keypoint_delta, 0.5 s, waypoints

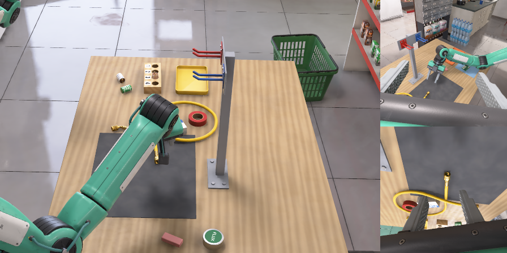R -52 948 1120, -2 87 49, -95 14 -29, 50. L -292 504 1362, 55 31 -77, -83 9 -55, 110. Camera 1062, 2 62 78, 100 -3 0

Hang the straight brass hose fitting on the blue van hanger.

R506528514488505497482486516 L500500500500500500500500500
